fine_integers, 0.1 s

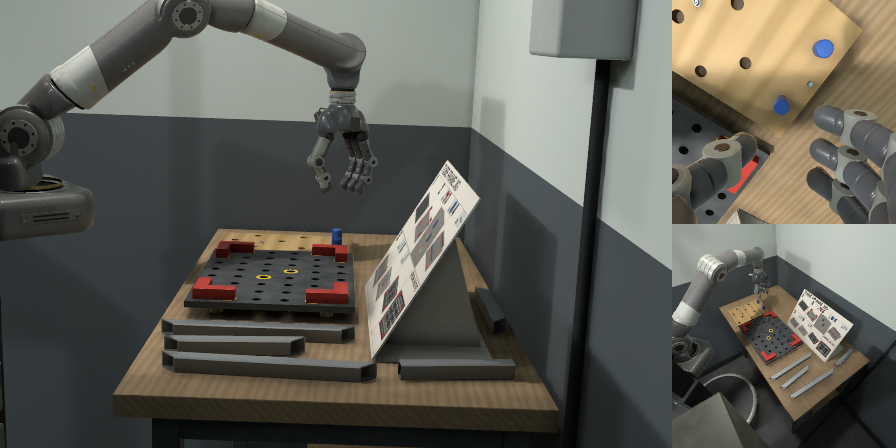R 694 -187 159, 0 -1 -100, 99 -11 0, 44, tips 0 -35 176, 30 32 178, 0 32 178, -30 32 178. Base. Camera -561 -1752 483, 61 77 -21, 79 -62 4
69377,-18735,15902,23417,20895,-84,4397,0,-3499,17619,3034,3212,17797,0,3228,17802,-3034,3243,17797,0,0,0

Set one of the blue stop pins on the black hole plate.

69231,-18888,12888,23391,20870,39,4380,0,-3491,17628,3034,3222,17790,0,3219,17795,-3034,3255,17791,-21,-1,-3
